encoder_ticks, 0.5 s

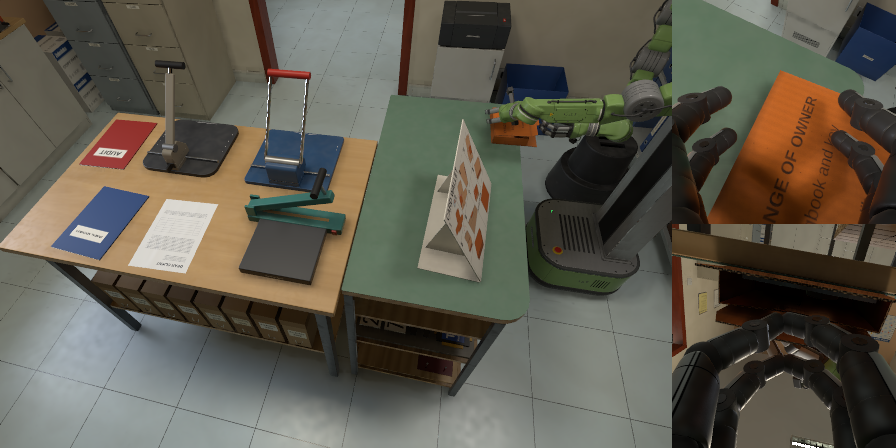R joints -70 -31 40 63 -62 -92 33, 418 6 46, 99 -14 -9, 12 97 -19, 0, tips 19 -5 145, 18 4 145, -18 4 145, -18 -5 145. L joints -2 -3 70 16 78 -86 40, 586 -12 66, 19 -76 -61, -92 -36 16, 79, tips 18 48 147, 18 -47 147, -18 -47 147, -18 48 147. Torso joints 774. Base. Camera 882 1388 1075, 18 -58 -79, -97 -22 -6
1257,1691,2508,2768,1346,1007,2426,0,19,-5,145,18,4,145,-18,4,145,-18,-5,145,2023,2008,2842,2231,2930,1071,2509,79,18,48,147,18,-47,147,-18,-47,147,-18,48,147,774,0,0,2048

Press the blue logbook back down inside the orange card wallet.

1229,1804,2522,2677,1458,873,2277,0,18,-7,144,18,4,144,-18,5,144,-18,-5,144,2023,2008,2835,2234,2929,1076,2503,80,19,48,147,18,-47,147,-18,-47,147,-18,46,146,772,0,0,2048
